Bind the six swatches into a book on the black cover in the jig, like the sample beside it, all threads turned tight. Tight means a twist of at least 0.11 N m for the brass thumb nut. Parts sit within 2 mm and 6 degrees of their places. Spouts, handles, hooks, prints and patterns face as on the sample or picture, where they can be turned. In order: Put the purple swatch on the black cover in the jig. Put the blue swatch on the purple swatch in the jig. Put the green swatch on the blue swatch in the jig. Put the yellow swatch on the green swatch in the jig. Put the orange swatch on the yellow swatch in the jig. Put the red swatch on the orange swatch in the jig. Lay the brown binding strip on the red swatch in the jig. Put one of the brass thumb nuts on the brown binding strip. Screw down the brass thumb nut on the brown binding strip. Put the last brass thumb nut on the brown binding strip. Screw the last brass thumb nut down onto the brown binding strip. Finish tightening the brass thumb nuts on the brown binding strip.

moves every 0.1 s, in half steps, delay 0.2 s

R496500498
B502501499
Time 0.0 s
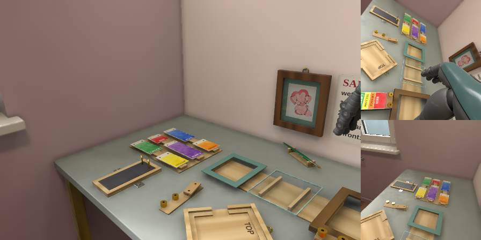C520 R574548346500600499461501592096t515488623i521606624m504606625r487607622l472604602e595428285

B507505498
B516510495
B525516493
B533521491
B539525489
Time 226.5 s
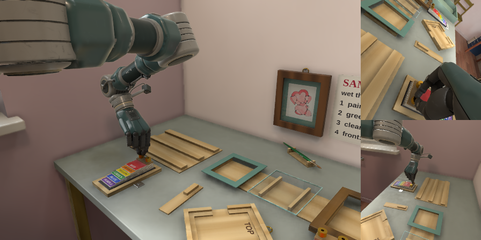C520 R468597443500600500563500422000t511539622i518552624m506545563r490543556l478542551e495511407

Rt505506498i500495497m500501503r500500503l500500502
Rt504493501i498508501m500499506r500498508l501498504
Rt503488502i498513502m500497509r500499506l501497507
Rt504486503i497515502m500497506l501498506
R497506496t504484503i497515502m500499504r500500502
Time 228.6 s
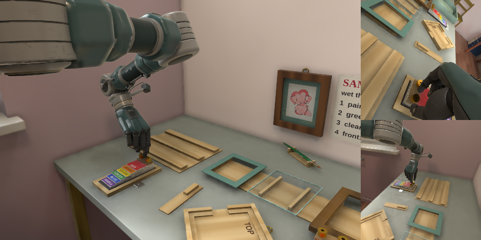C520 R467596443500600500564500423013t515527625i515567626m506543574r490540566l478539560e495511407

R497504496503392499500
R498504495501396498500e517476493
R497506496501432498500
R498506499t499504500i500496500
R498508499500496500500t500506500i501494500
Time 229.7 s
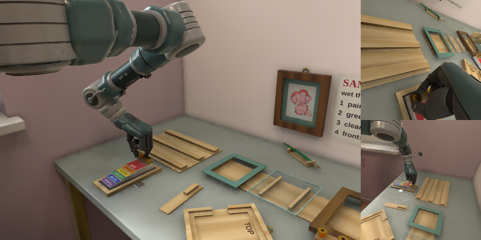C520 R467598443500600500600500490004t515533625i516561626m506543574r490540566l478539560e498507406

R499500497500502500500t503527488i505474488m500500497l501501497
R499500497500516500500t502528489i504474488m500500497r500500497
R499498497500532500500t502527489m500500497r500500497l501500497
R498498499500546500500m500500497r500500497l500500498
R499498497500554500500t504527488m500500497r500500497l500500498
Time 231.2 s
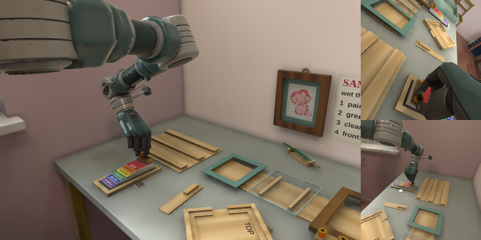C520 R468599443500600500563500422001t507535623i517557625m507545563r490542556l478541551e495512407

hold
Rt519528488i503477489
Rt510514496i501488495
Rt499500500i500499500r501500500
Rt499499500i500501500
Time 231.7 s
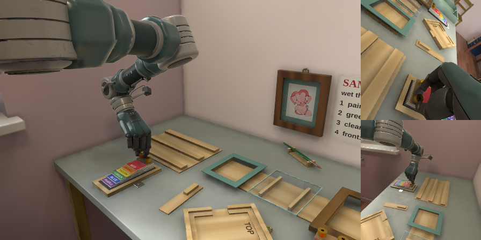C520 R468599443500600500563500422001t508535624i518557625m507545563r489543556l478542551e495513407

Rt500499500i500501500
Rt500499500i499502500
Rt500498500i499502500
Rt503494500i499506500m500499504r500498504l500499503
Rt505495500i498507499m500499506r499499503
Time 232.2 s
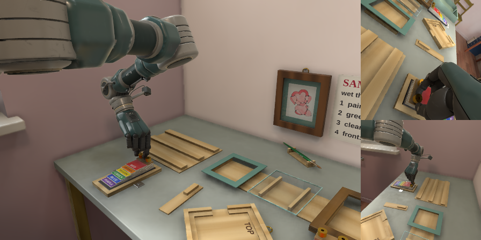C520 R467599443500600500563500422005t507533624i517561626m507545563r491543556l478542551e494513407

Rt506496501i498505500m500500506r499498507l501498506
Rt505499500i499502500m500500503r500499505l500499503
Rt503500500m500500502r500500503l500500503
R499496497m500500502r500500502l500500502
Rr500500502
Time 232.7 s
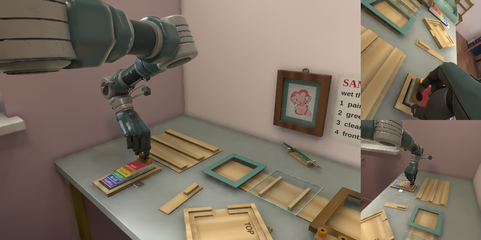C520 R467599443500600500563500423013t514527624i515566625m507544569r490540563l478540556e494513407

R499496497i499500500m500500502r500500502
R499494497m500500502r500500502l501500501
R499488497m499500502
R499486497m499500502
Rm500500502l500499501
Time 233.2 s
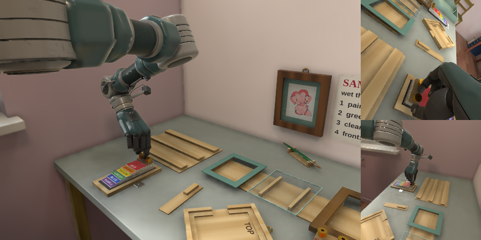C520 R467598443500600500563500423013t514527624i515567625m507544572r490540566l478540559e495512407

hold
Rm500500501
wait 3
R497492496501486498500
R499486497501470498500
R503484495502462501500
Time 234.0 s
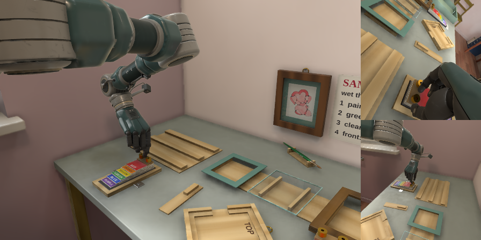C520 R467597443500600500563500422013t514527624i515567625m506543574r490540566l478539560e495512407

R508488488500462500500
R510492485500464500500
R510496485501464498500e514484494
R510498485503464499500
R510498485500462500500
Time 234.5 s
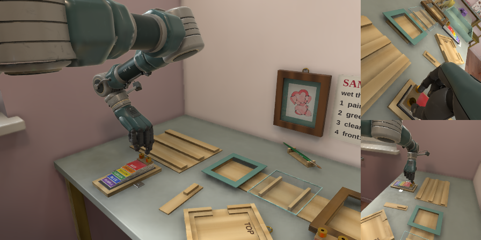C520 R469594442500600500583500444013t514527624i515567625m506543574r490540566l478539560e498508406

R511498486500462500500
R511500486500464500500
R511500486500464500500
R509498487501466498500
R505498489501478498500
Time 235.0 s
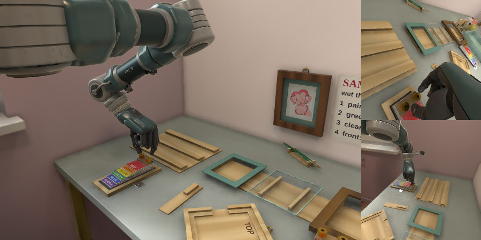C520 R471594439500600500597500474013t514527624i515567625m506543574r490540566l478539560e503505403

hold
R499500497500498500500
hold
hold
R500508496
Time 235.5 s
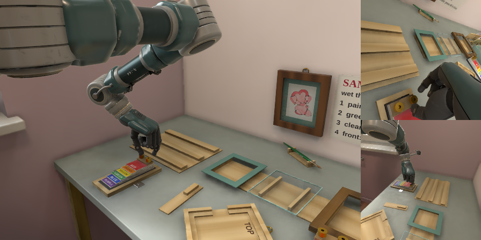C520 R473594437500600500600500490013t514527624i515567625m506543574r490540566l478539560e506504401

R500518496
R500522496
R499518497t500502500i500498500
R496512498t501504500i501496500
Ri501495500
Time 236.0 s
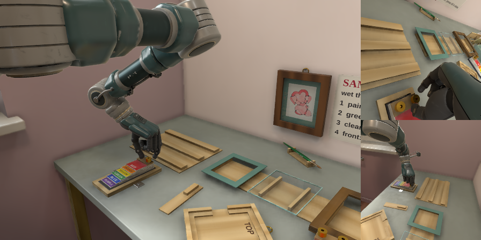C520 R473597437500600500600500490013t514527624i515567625m506543574r490540566l478539560e505506401

R498500499t500503500i500496500
Rt500503500i500496500
Ri499500500
Rt500501500i500501500
R499500497t501508498i502490497m500500499r500500499l501501499
R499500497500504500500t502516495i503482494m500500497r500500497l501500497
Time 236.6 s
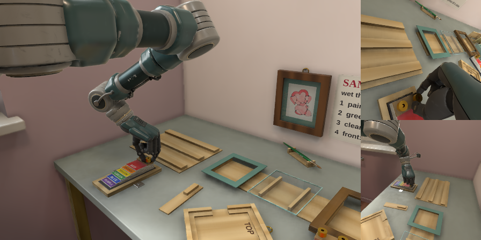C520 R473599437500600500600500490006t515532624i515562626m506543574r490540566l478539560e505507402

R499500497500518500500t501510497i502488496l501500497
R497498496500534500500t501511497i502489497m500500497r500500497l501500497
R497498496500540500500t501512496i502489496m500500497r500500497l501500497
R498498499500540500500m500500497r500500497
R499498497500530500500t502511497m500500497r500500497l500500498
R498498499500520500500
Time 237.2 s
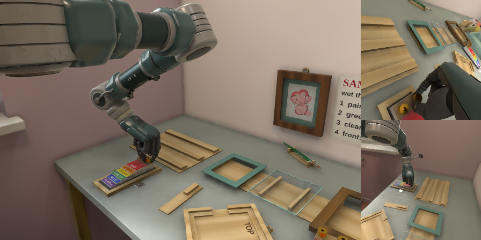C520 R473599437500600500596500472003t515534624i517560625m506544570r490540562l479539556e504508402

R497498496500510500500t504511497i501490497m500500497r500501497l500501498
hold
Rm500500497l500501498
Rt505512496i501489496m500500497r499501498l500501499
Rt505515495i501486495m500501498
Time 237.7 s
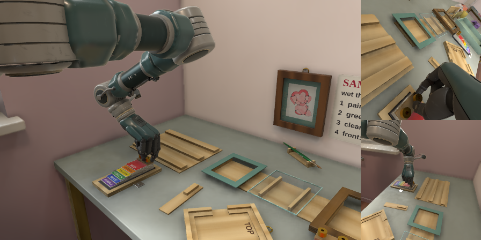C520 R473599437500600500590500456003t513534624i517559625m506544566r490541558l479540553e503509403

R499498497500508500500t505519493i502482493r500501499l500501499
R499498497500522500500t506521492i503480492m500501499r500502499
R498498499500530500500t506523490i504478490
R496498498500528500500t507525490i504477490
R499500497500520500500t508524490
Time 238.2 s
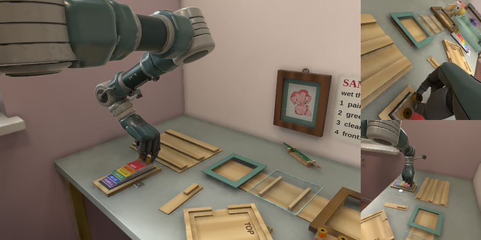C520 R473599437500600500587500451003t513534624i516559625m506545563r490542556l478541551e503509403

R499498497t508516494i499483493
Rt507509497i497490496
Rt508510497
Rt509514496i500488496
R497498496500504500500t509518494i502485495
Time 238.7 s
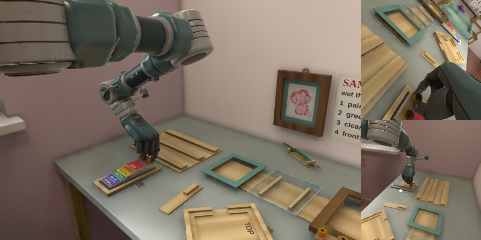C520 R473599437500600500579500439003t513534623i518559625m506545562r490543556l478541551e502510403

R497498496500516500500t510521492i503483493e496498503
R499498497500530500500t510523491i504480492
R498498499500530500500t510526489i504477490
R498498499500524500500i501477489
R498498499502514501500i501476489
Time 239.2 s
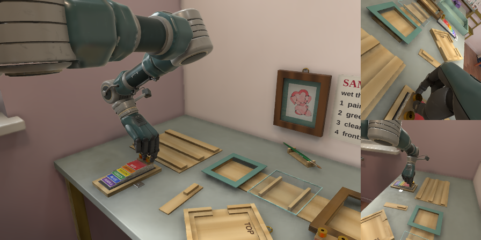C520 R473599437500600500573500432003t513534623i519559625m506545562r490543556l478541551e502510403

Rt511525489i504478490
hold
hold
Ri502476489
hold
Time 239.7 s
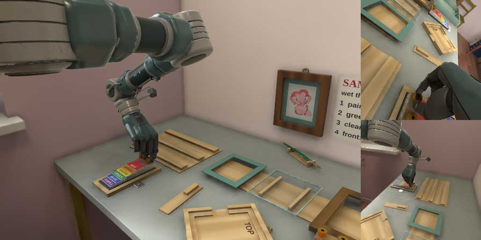C520 R473599437500600500565500424002t514535623i518559625m506545562r490543556l478541551e502511403

Rt505513496i500487495
Rt500501500i501500500
Rt500499500i501501500
Ri501502500
Rt501499500i501502500
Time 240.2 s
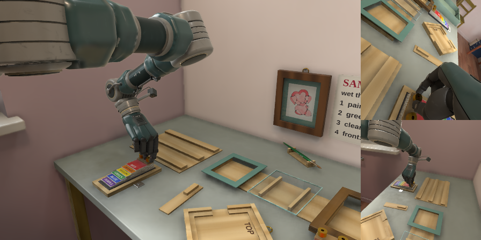C520 R473599437500600500565500424004t514533624i517559625m506545562r490543556l478541551e502511403

Rt501498500i501502500
Rt501495500i500504500m500499504r500498504l500500502
Ri498504500m500498507r500499504l500499503
Rm500498508r500498507l501498506
Ri498501500m500500506l500499503
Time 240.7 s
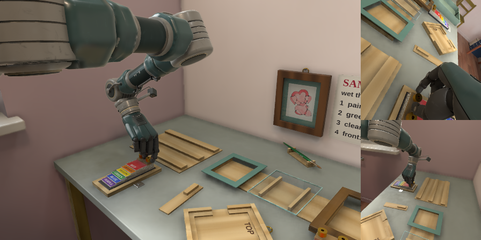C520 R473599437500600500565500424010t515529624i518564625m506544565r490542558l478541552e502511403

R499498497m500501505r500500503
Rt501499501i499500500m500500502r500500502l500500502
Rm500500502r500500502
R499496497
R499492497r500500502l500500502
R499486497
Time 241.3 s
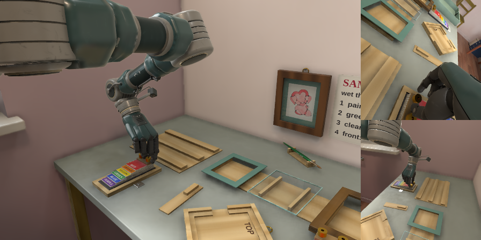C520 R473599437500600500565500424012t515528624i516566625m507543573r490541564l478540557e502511403

R496486498l501500501
hold
hold
hold
R499500497500464500500
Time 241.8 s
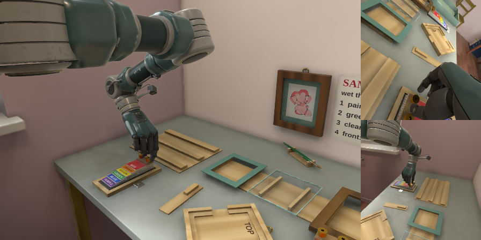C520 R473597437500600501565500424013t515527625i515566625m507543574r490541566l479540559e503510403

R499502497500430500500
R499504497501412498500
R499504497501412498500
R498502499501410498500e515478492
R498502499501416498500
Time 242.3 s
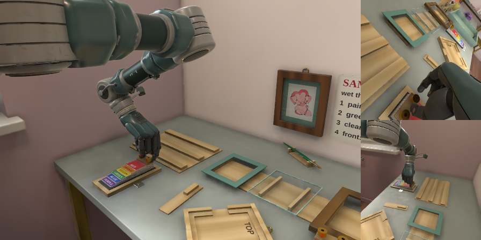C520 R473597437500600500589500453013t515527625i515566625m507543574r490541566l479540559e503508403

R496502498502446501500
R497504496502478501500t500504500i500497500
Rt500506500i500495500
R498504499i500495500
Rt499505500i500495500
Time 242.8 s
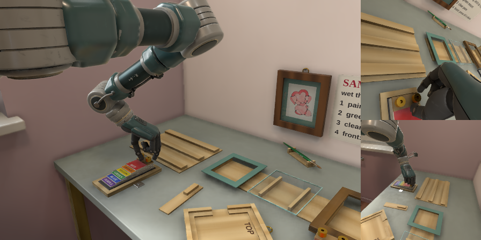C520 R473598437500600500600500508012t515528625i515566625m507543574r490541566l479540559e507505401

Rt499505500i500495500
Rt500505499i500495499
Rt502515494i503485494m500500498r500500497l500500499
R499500497t503525489i505475488m500500497l500500497
R499500497500504500500t504529487i506472487m500500497r500500497
R499498497500520500500i505473487m500500497r500500497l501500498
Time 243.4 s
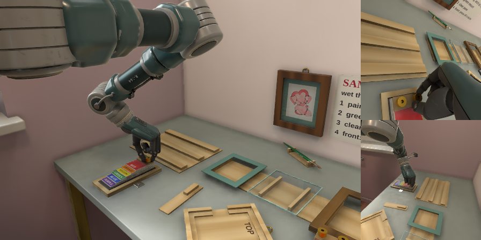C520 R473599437500600500600500508003t515534625i516560626m507543574r490541566l479540559e506505401

R499498497500538500500m500500497r500500497l501501498
R496498498498552499500m500500497r500500497l501501498
R496498498498556499500m500500497r500500497l500500498
R498498499500552500500t507528487m500500497l500500498
R499498497500542500500t510528487m500500497r500501497l500500498
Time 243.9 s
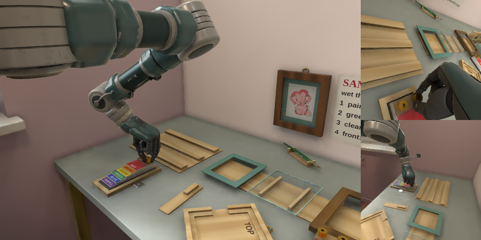C520 R473599437500600500599500485001t512535624i517559625m507544569r490541561l479541555e504507402

R498498495500524500500
R497498496499510502500t513528488m500501497l500501498
Rt514528488r499501498
hold
hold
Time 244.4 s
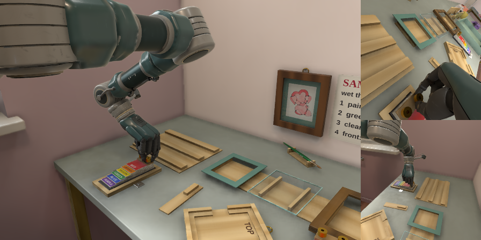C520 R473599437500600500590500457001t509536623i518559625m507544564r490541557l479541552e503509403

Rt507515495i501486495
Rt498500500i500499500r501500501
Rt498499500i500501500
Ri500501500
R497498496t501499499i500502499
Rt501498500i500502500
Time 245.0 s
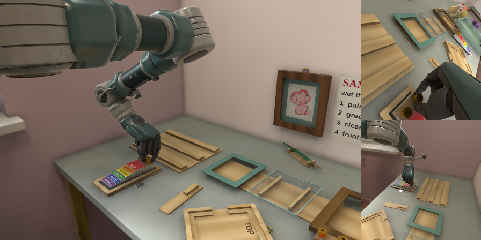C520 R473599437500600500590500456004t508534624i518561626m507545563r491542557l478542551e503509403

Rt503493500i499506500m500499504r500498502l500499503
Rt504494501i498506500m500499506r499499504
Rt504496501i498504500m500500507l501498504
Ri498500500m500500506r500500502l500499504
Rt502500500i499498500m499500505r500501504
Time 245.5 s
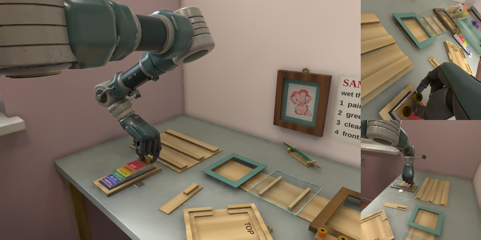C520 R473599437500600500590500456012t511528624i517567625m507544566r491541559l478541553e503509403

Rl500500503
R499496497
Rm500500501r500500502
R499492497l500500501
R496488498r500499501
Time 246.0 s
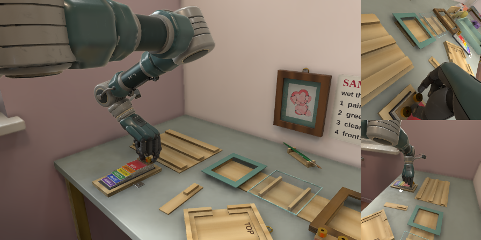C520 R473599437500600500590500456013t514527624i515567625m506543573r490542564l478539558e503509403

R496486498r500499501
hold
hold
hold
hold
